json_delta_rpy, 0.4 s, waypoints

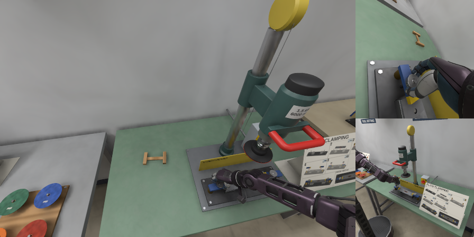R 395 -235 80, 0 0 -100, 67 74 0, 35, tips 13 17 105, 20 67 105, 5 62 105, -8 33 56, -18 33 50. Base. Camera 132 -10 789, 72 -6 -69, -8 -100 0

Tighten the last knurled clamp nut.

{"arm": {"position": {"x": 0.2, "y": 0.2, "z": -0.5}, "rotation": {"roll": 0.1, "pitch": 0.0, "yaw": 0.1}, "grip": 0.18, "thumb": {"thumb_x": 1.0, "thumb_y": 17.9, "thumb_z": -4.1}, "index": {"index_x": -1.0, "index_y": -10.0, "index_z": -1.0}, "middle": {"middle_x": 0.0, "middle_y": -11.1, "middle_z": -4.2}, "ring": {"ring_x": 0.0, "ring_y": 0.0, "ring_z": -3.0}, "little": {"little_x": 1.0, "little_y": 0.0, "little_z": -2.1}}, "base": {"forward": 0.2, "left": -0.1, "turn_left": 0.0}}
